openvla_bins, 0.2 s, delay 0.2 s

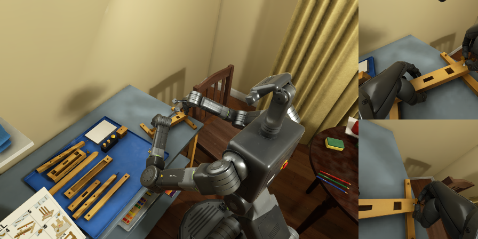R 34 -47 1550, -7 70 71, -16 -71 68, 1, tips 18 34 106, 19 56 108, 6 45 63, -10 43 56, -22 42 51. L -85 34 1489, 26 45 85, 64 58 -50, 47, tips 15 -16 125, 24 -78 125, 6 -78 125, -10 -40 66, -21 -39 60. Base. Camera 1137, 7 -69 -72

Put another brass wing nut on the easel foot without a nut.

128 128 128 128 128 128 0 128 128 128 128 128 128 128 128 128 128 128 128 128 128 128 128 128 128 128 128 128 103 128 124 128 128 132 128 128 132 128 128 128 128 128 128 128 128 128 128
